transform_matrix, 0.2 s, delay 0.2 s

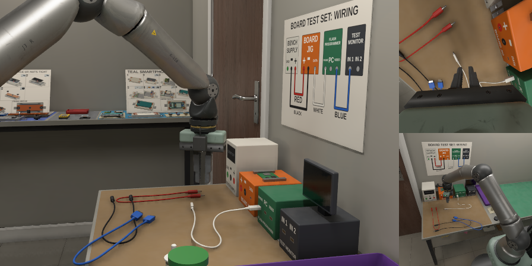R 322 -532 89, 0 0 -100, -40 -92 -1, 14. Camera -654 -332 365, 97 -19 -16, -19 -98 0
matrix: 0.915 -0.403 0.003 0.322 -0.403 -0.915 0.005 -0.532 0.001 -0.006 -1.000 0.089; gripper: 0.014

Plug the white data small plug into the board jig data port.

matrix: 0.991 -0.137 0.000 0.352 -0.137 -0.991 0.002 -0.513 0.000 -0.002 -1.000 0.068
